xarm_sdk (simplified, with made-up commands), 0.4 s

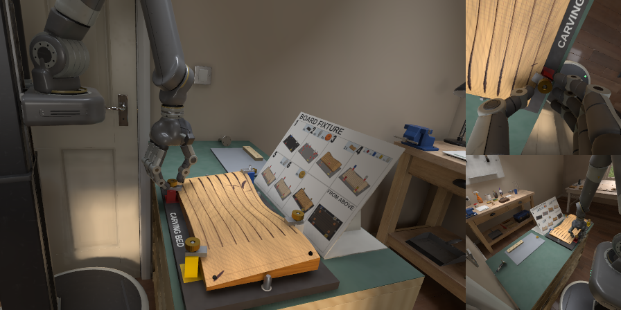R 304 -286 82, 0 0 -100, -99 -12 0, 34, tips 0 -30 176, 30 28 178, 0 28 178, -30 27 178. Base. Camera 71 -995 407, 49 81 -32, 87 -49 9
arm.set_servo_cartesian([303.5, -286.2, 82.4, 180.0, 0.1, -83.1])
arm.set_gripper_position(192)
arm.move_thumb(0.0, -30.1, 176.1)
arm.move_index(30.3, 27.9, 177.9)
arm.move_middle(0.0, 27.6, 178.1)
arm.move_ring(-30.3, 27.1, 178.2)
base.move(0.0, 0.0, 0.0)

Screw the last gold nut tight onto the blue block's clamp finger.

arm.set_servo_cartesian([310.9, -283.2, 117.5, 179.9, 0.1, -78.6])
arm.set_gripper_position(193)
arm.move_thumb(0.0, -30.7, 175.8)
arm.move_index(30.3, 27.7, 178.0)
arm.move_middle(0.0, 27.5, 177.4)
arm.move_ring(-30.3, 26.9, 178.4)
